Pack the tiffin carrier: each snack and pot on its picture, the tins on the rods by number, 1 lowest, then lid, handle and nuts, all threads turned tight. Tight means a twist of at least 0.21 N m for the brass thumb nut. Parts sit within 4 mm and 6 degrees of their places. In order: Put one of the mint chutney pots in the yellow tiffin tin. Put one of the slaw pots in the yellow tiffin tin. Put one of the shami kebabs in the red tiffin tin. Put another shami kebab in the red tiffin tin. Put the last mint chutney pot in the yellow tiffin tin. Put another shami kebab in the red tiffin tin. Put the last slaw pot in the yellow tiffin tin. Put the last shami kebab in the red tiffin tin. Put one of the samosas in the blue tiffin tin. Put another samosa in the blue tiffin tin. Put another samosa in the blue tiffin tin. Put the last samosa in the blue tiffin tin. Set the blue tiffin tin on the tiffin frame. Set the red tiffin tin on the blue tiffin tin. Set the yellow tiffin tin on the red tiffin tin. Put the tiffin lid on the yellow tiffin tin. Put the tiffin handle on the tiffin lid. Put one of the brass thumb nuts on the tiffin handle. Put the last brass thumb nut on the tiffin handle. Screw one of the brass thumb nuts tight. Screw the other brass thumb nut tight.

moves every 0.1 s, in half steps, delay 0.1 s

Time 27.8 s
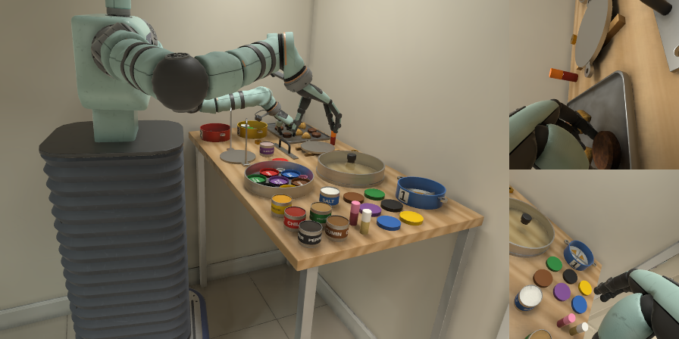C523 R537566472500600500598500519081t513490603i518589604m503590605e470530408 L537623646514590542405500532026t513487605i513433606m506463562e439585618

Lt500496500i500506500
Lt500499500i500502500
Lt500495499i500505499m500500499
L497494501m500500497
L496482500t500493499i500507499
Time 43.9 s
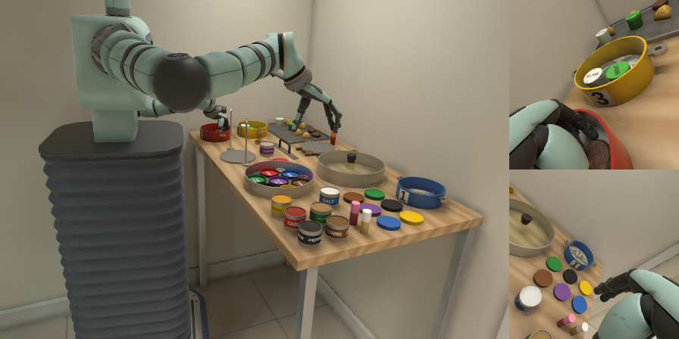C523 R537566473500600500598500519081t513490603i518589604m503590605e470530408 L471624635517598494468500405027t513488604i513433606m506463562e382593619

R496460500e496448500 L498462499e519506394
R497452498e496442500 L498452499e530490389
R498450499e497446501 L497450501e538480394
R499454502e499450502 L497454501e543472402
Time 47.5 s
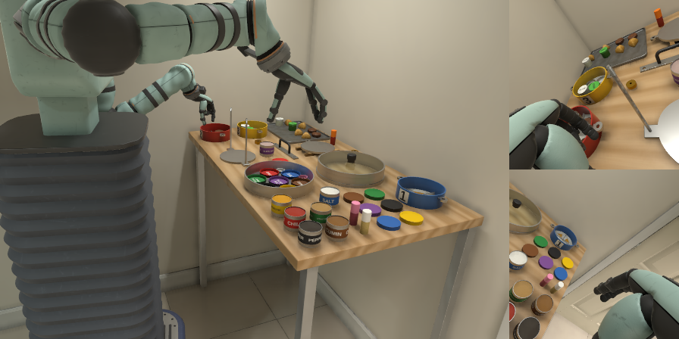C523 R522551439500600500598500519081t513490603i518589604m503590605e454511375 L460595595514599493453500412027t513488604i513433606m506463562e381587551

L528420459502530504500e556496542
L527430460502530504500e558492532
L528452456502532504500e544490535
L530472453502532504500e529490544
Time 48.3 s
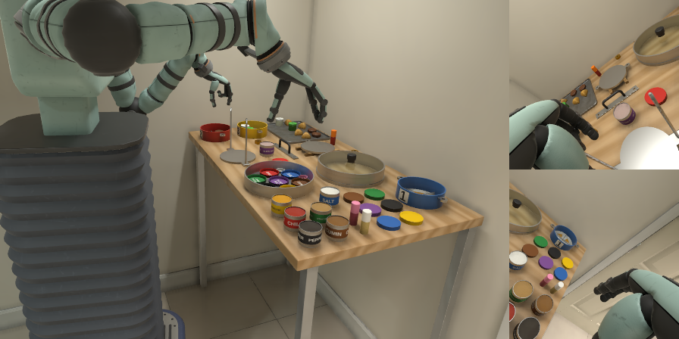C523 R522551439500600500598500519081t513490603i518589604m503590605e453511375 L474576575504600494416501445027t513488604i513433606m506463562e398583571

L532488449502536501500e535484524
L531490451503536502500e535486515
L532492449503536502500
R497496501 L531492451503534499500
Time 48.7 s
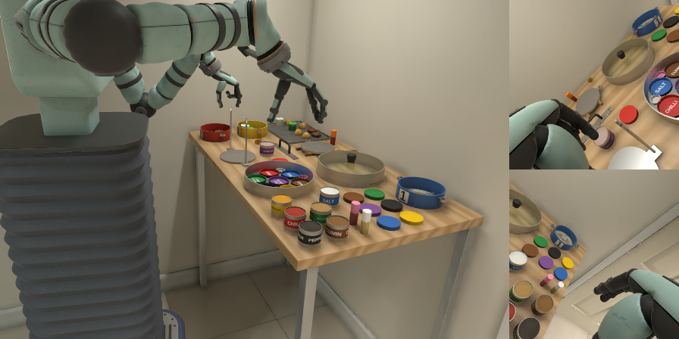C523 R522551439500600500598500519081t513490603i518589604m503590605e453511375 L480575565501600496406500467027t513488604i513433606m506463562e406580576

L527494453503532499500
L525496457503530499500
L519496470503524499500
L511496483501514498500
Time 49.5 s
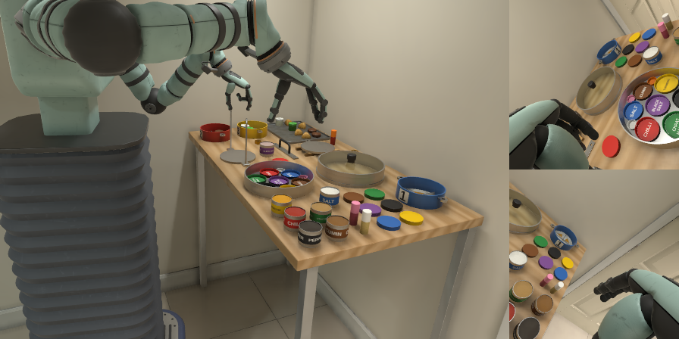C523 R522551439500600500598500519081t513490603i518589604m503590605e453511375 L489574552500600500400500498027t513488604i513433606m506463562e415576577

L497498501
B500499503
B501499510
B503498517
B504497524
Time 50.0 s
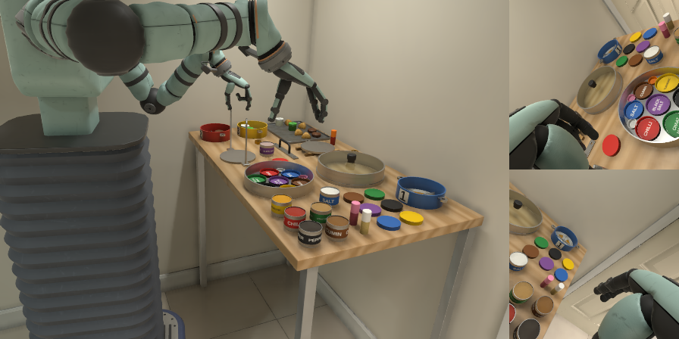C523 R522551440500600500598500520081t513490603i518589604m503590605e455511376 L489574552500600500400500498027t513488604i513433606m506463562e414576577

B505497530
B506497536
B507496542
B507495549
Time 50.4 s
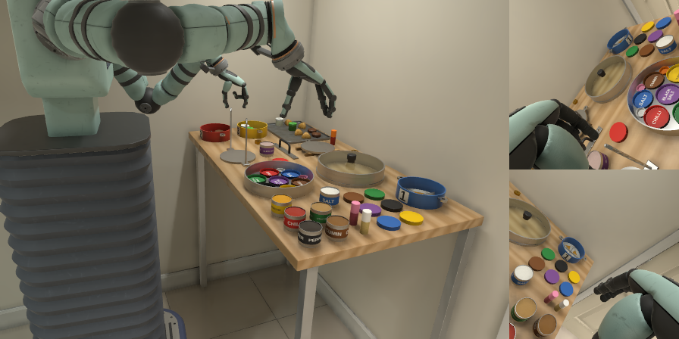C523 R529551452500600500596500529081t513490603i518589604m503590605e468511382 L485574560500600500401500488027t513488604i513433606m506463562e409576578

B508494554
B509494559
B510494563
B511493568
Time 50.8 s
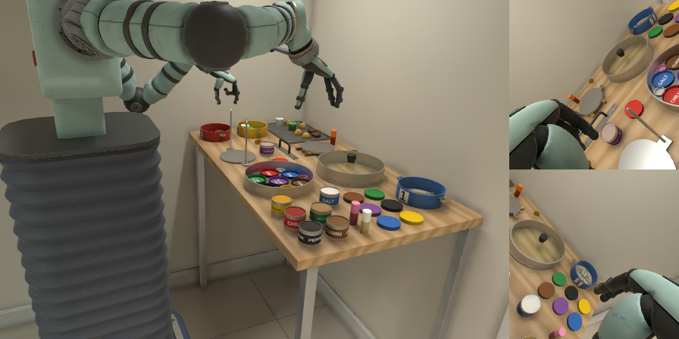C523 R538551473500600500590500544081t513490603i518589604m503590605e489511394 L477574573500600500404500472027t513488604i513433606m506463562e398576578

B512492571
B512492575
B512493578
B513493579
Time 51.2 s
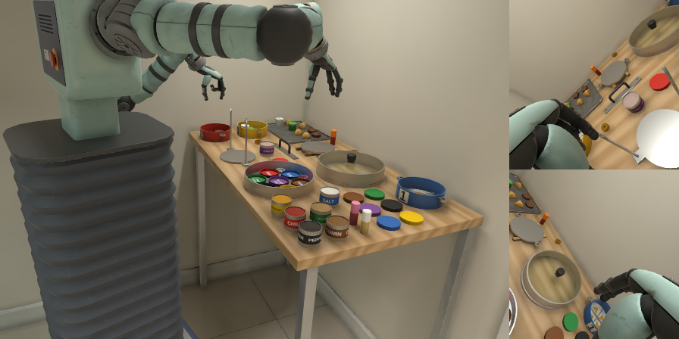C523 R545551504500600500578500563081t513490603i518589604m503590605e515511416 L463574588500600500413500451027t513488604i513433606m506463562e386576576

B513492580
B513492582
B513492582
B513492582
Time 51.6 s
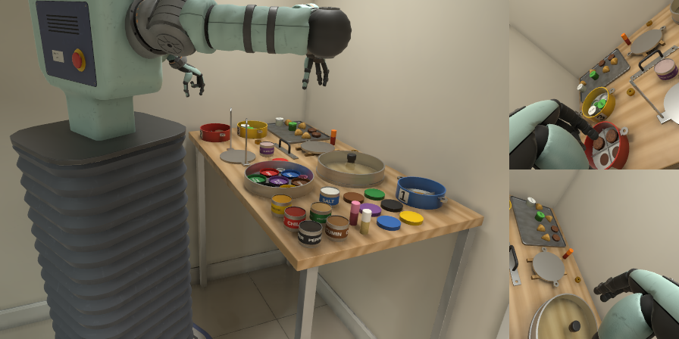C523 R544551541500600500560500580081t513490603i518589604m503590605e536511448 L444574602500600500427500431027t513488604i513433606m506463562e371576570

B513492582
B513492580
B513492578
B512492575
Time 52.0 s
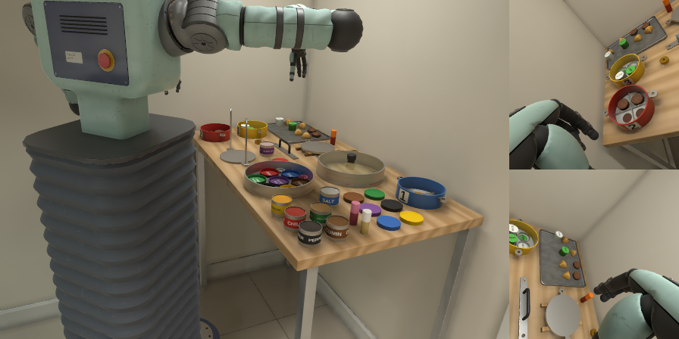C523 R534551576500600500538500593081t513490603i518589604m503590605e550511484 L421574609500600500447500415027t513488604i513433606m506463562e359576561

B511493572
B511493568
B511494565
B510494560
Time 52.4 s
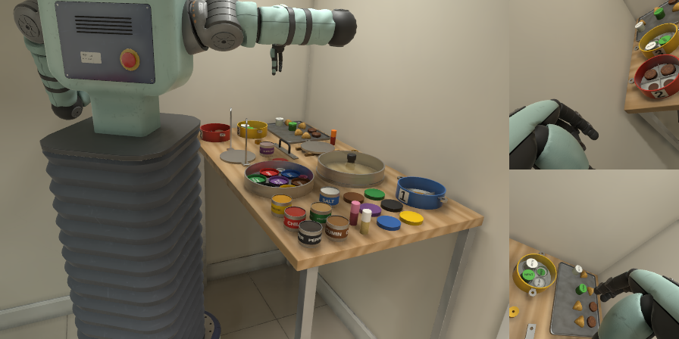C523 R517551604500600500516500599081t513490603i518589604m503590605e554511518 L400574612500600500467500405027t513488604i513433606m506463562e351576550

B508494555
B507495550
B507496544
B506496538
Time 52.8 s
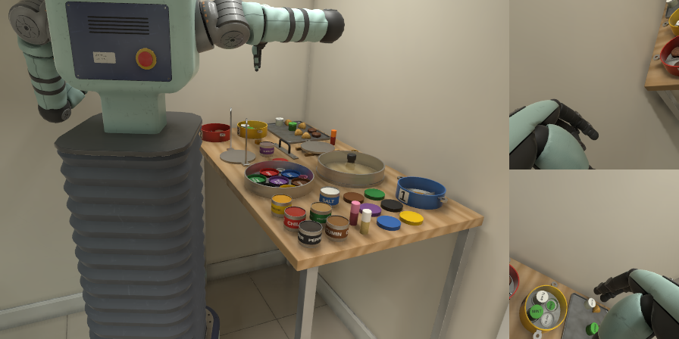C523 R501551623500600499498500600081t513490603i518589604m503590605e551511544 L384574610500600500484500401027t513488604i513433606m506463562e346576541

B505497532
B504497525
B503498518
B502499512
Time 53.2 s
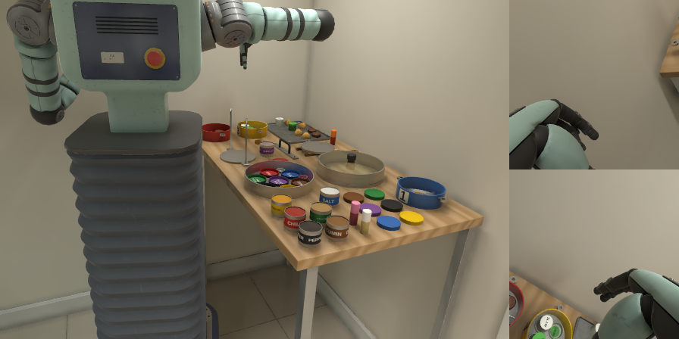C523 R489551632500600500488500599081t513490603i518589604m503590605e548511559 L375574608500600500494500400027t513488604i513433606m506463562e344576535

hold
hold
hold
hold
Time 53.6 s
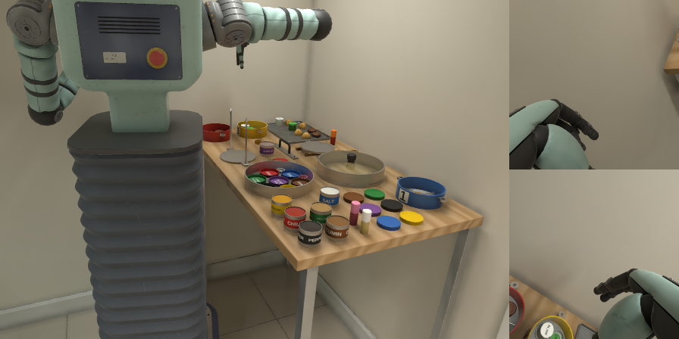C523 R487551634500600500486500599081t513490603i518589604m503590605e547511562 L373574607500600500497500400027t513488604i513433606m506463562e344576534

hold
hold
hold
hold
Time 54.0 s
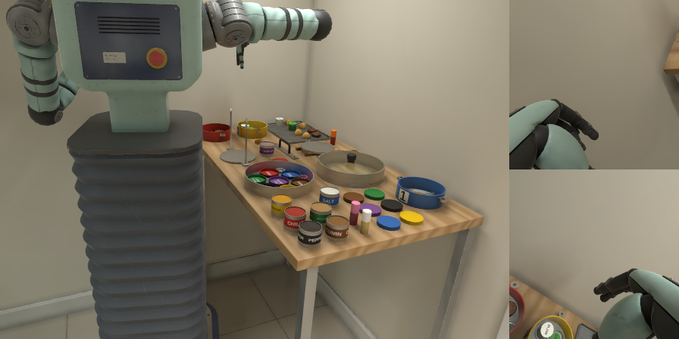C523 R487551634500600500486500599081t513490603i518589604m503590605e547511562 L373574607500600500497500400027t513488604i513433606m506463562e344576534

R498494496e499504502 L498496496e503508507
Re499508502 Le506514513
Re501512503 L499496497e508518517
Re501512503 Le509518520
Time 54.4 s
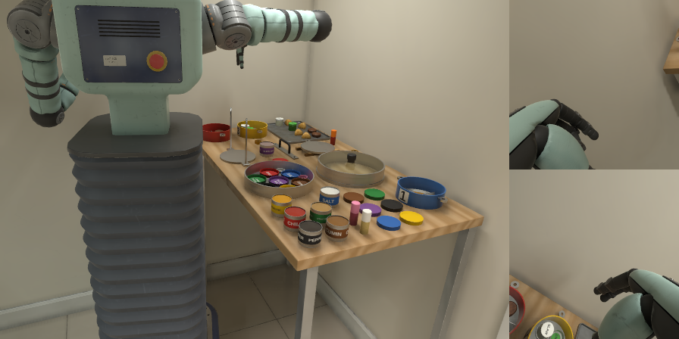C523 R487551634500600500486500599081t513490603i518589604m503590605e547511562 L373574607500600500497500400027t513488604i513433606m506463562e344578535

Re501512503 Le509520522
R499494497e501514503 Le512524526
Re500518504 Le514526530
Re500520504 Le516528534
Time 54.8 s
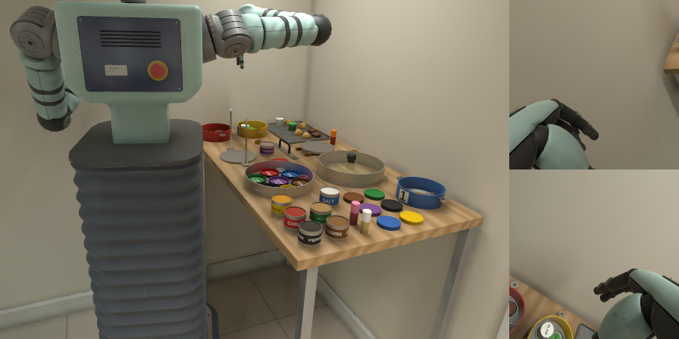C523 R487551634500600500486500599081t513490603i518589604m503590605e547514563 L373574607500600500497500400027t513488604i513433606m506463562e346583540

Re500520504 Le517528537
Re499522506 Le509524541
Re499524506 L498494499e462508545
Re499524506 L498494499e416486547
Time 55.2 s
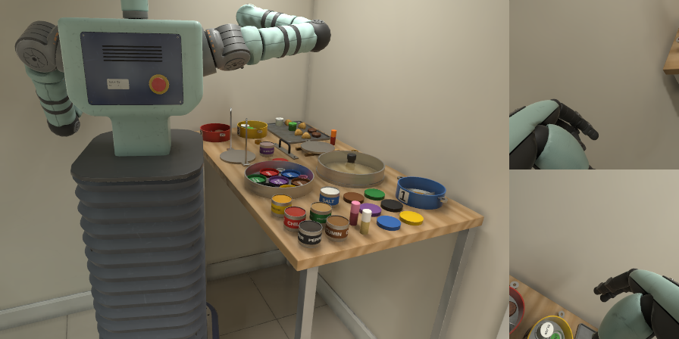C523 R487551634500600500486500599081t513490603i518589604m503590605e547519564 L373574607501600500496500400027t513488604i513433606m506463562e349589547

Re497524508 Le409474544
Re497524508 Le422472541
Re497524508 Le434472537
Re496526510 Le447474533
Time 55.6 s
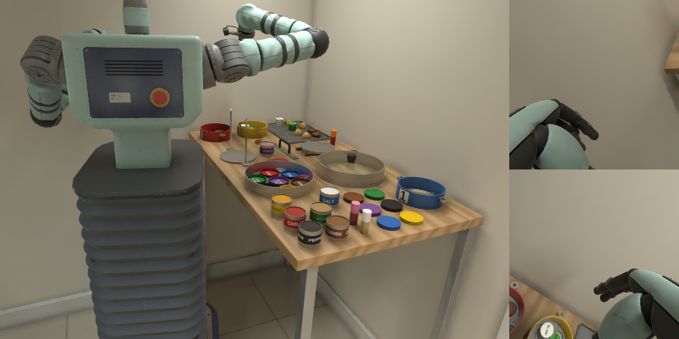C523 R487551634500600500486500599081t513490603i518589604m503590605e547524565 L373573607500600500497500400027t513488604i513433606m506463562e331585557

Re496526510 Le458478530
Re495526511 Le465482530
Re494528513 Le467482529
Re494530513 L499498497e471484527
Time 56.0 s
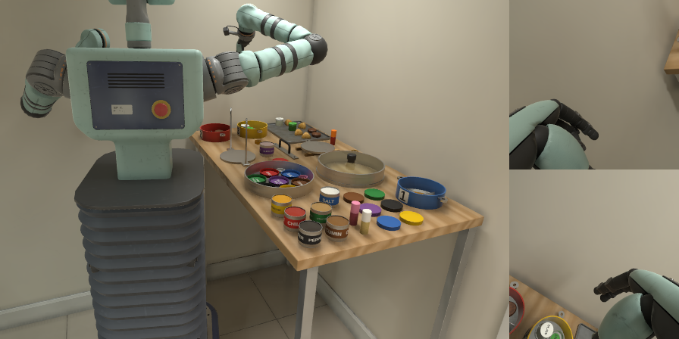C523 R487551634500600500486500599081t513490603i518589604m503590605e546529566 L373573607500600500497500400027t513488604i513433606m506463562e320579564

R499498497e494528513 Le478486524
Re494524513 Le484490518
Re495518511 L499498497e490496512
Re496514510 Le494500510
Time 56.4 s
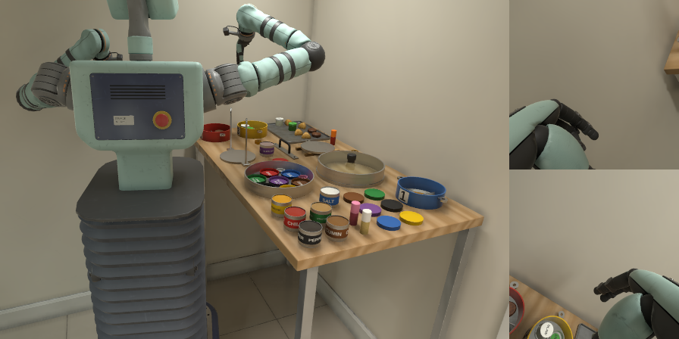C523 R487551634500600500486500599081t513490603i518589604m503590605e545535569 L373573607500600500497500400027t513488604i513433606m506463562e315575569

hold
R497500498e496510510 L499500497e499504506
hold
hold
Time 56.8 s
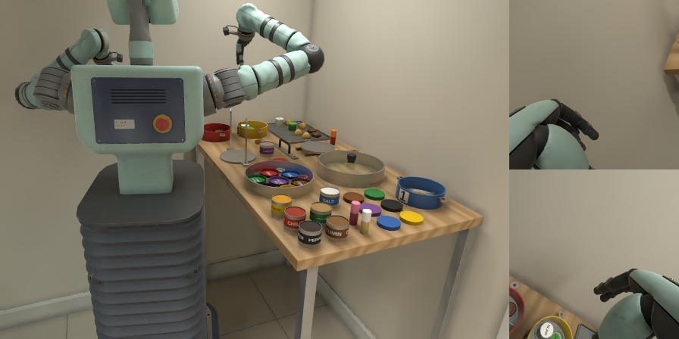C523 R487551634500600500486500599081t513490603i518589604m503590605e545537570 L373574607500600500497500400027t513488604i513433606m506463562e313573571

hold
hold
hold
Rm500498500
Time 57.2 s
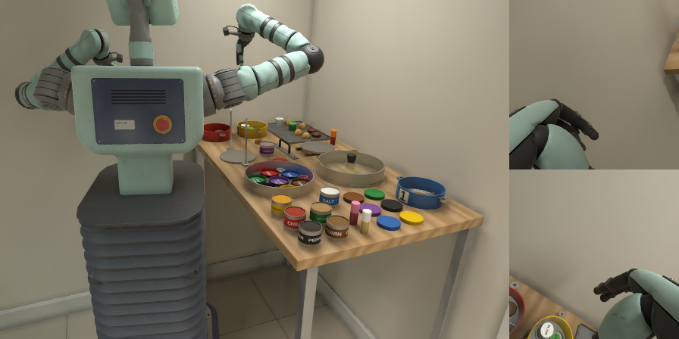C523 R487551634500600500486500599081t513490603i518589604m503590605e545537570 L373574607500600500497500400027t513488604i513433606m506463562e313573571

Ri498500500m500483498
Ri496500500m500460486
Ri496500500m501452466
Ri497500500m502466461
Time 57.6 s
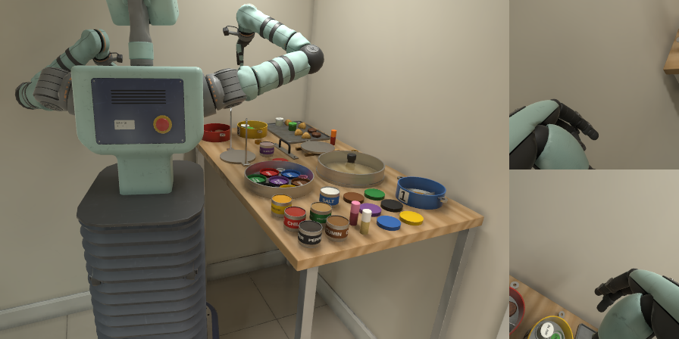C523 R487551634500600500486500599072t513490603i515589604m503560598e545537570 L373574607500600500497500400027t513488604i513433606m506463562e313574571

Rm502486471
Rm501497487
hold
hold
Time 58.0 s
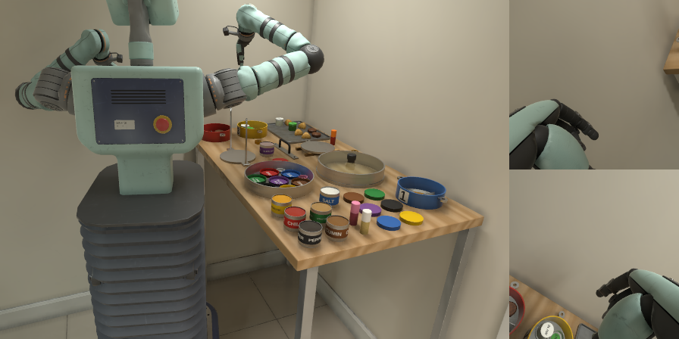C523 R487551634500600500486500599061t513490603i513589604m505537563e545537570 L373574607500600500497500400027t513488604i513433606m506463562e313574571

R502498504
R512502522499496502500
R529510549500492504500
R553524578500492507500
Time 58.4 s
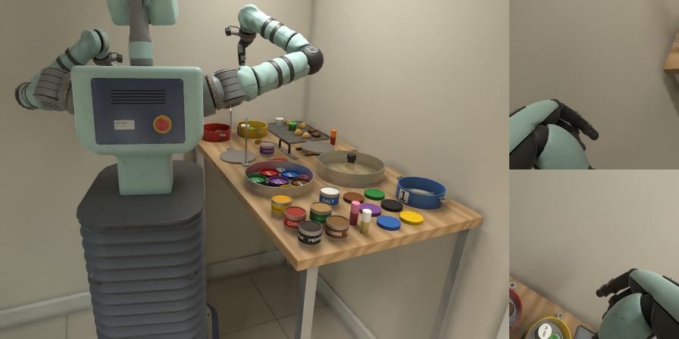C523 R489552638499600499484501599061t513489603i513589604m505537563e545538571 L373574607500600500497500400027t513488604i513433606m506463562e313574571

R581544600501492506500
R610568607504492500500
R636592600505494496500
R652608581506498490500
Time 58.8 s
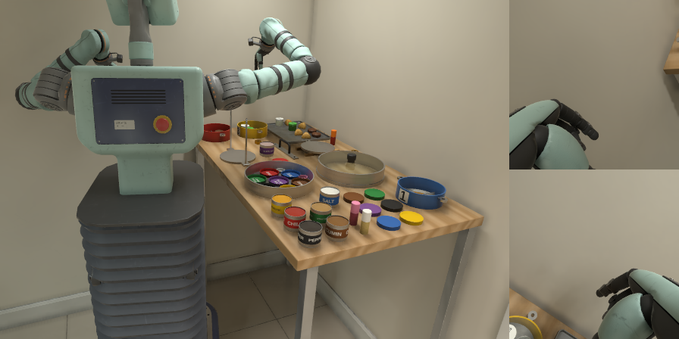C523 R509564660496600499478500597061t513489603i513589604m505537563e544547575 L373574607500600500497500400027t513488604i513433606m506463562e313574571

R652616555507502485500
R636608528503504483500
R603584508501504484500
R559546499502502489500
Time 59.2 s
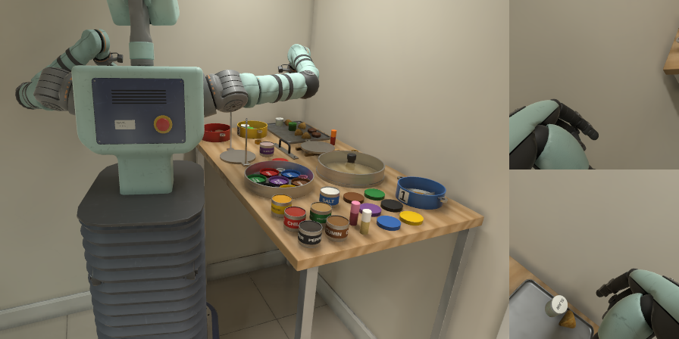C523 R540589671504600501478500598061t513489603i513589604m505537563e544558576 L373574607500600500497500400027t513488604i513433606m506463562e313574571

R521514497501502494500
R502500497
R498496496501500498500
hold
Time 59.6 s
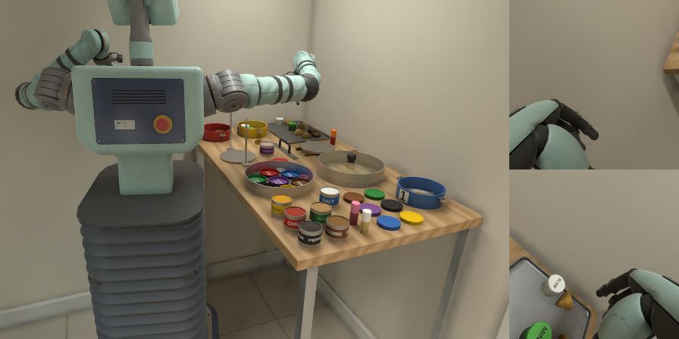C523 R545593671508600501479500598061t513489603i513589604m505537563e544561576 L373574607500600500497500400027t513488604i513433606m506463562e313574571

R499500497t500503501i500497501
R499516497t500508501i500492501
R497534498t500511501i500489501
R497558498501500498500t500512500i500487500
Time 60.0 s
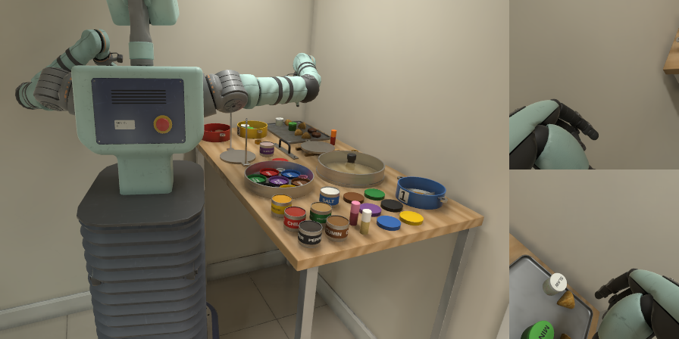C523 R545596671508600502479500598053t513495605i513583605m505537563e544561575 L373574607500600500497500400027t513488604i513433606m506463562e313574571

R498570496t500511500i500489500
R498558496t500505500i500494500
R498536496t500503500i500499500
R498516496t500511500i500491500m500500499
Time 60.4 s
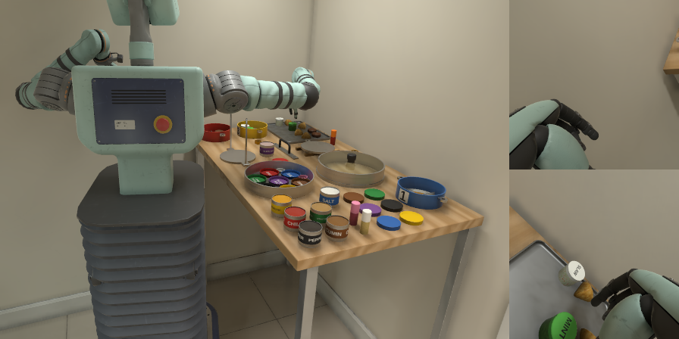C523 R545609671509600502479500598036t513506605i513571605m505537563e544568574 L373574607500600500497500400027t513488604i513433606m506463562e313574571

Rt500502500i500498500
Rt500507500i500491500
Rt500498500i500503500
Rm500500501
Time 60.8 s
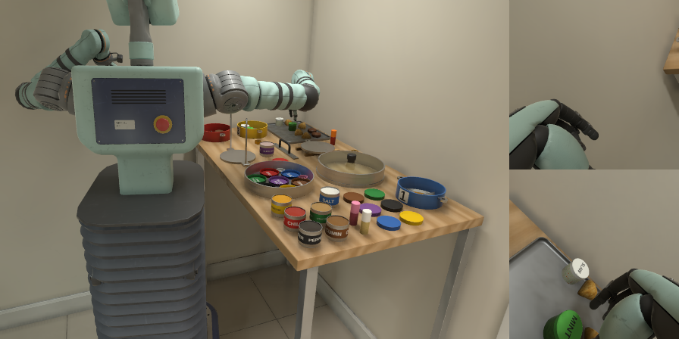C523 R545611671509600502479500598027t513512605i513565605m505537562e544569574 L373574607500600500497500400027t513488604i513433606m506463562e313574571

hold
R498494496
R496492495
R496492495
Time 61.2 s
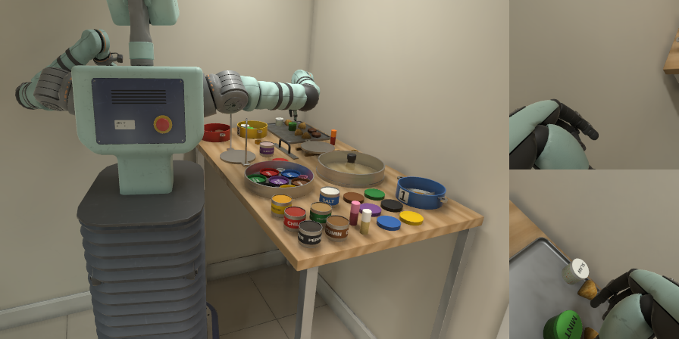C523 R545611671509600502479500598031t513510605i513569605m505537563e544569574 L373574607500600500497500400027t513488604i513433606m506463562e313574571

hold
hold
R498506499
R498518499
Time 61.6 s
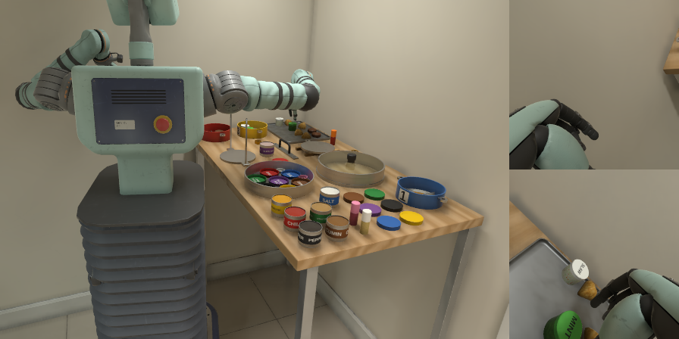C523 R545610670509600502479500598031t513509605i513569605m505537563e544568574 L373574607500600500497500400027t513488604i513433606m506463562e313574571

R500526500
R498530499
R497524498
R499514497
